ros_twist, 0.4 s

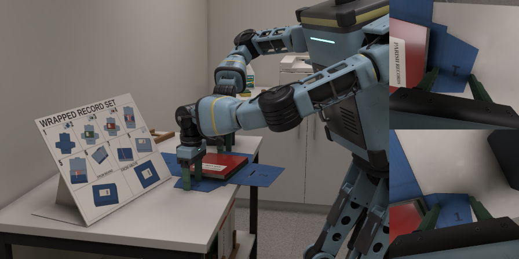R 356 -314 13, 1 1 -100, -58 -81 -1, 70. L 529 -14 13, -1 -2 -100, 58 82 -2, 71. Base. Camera 797 1501 564, -17 -95 -24, -98 18 -1

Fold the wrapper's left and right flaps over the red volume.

right_twist: {linear: {x: 0.001, y: 0.001, z: 0.029}, angular: {x: 0.00, y: 0.00, z: 0.00}}
right_gripper: {position: 0.070}
left_twist: {linear: {x: 0.000, y: -0.001, z: 0.027}, angular: {x: 0.00, y: 0.00, z: 0.00}}
left_gripper: {position: 0.070}
cmd_vel: {linear: {x: 0.000, y: 0.000}, angular: {z: 0.000}}
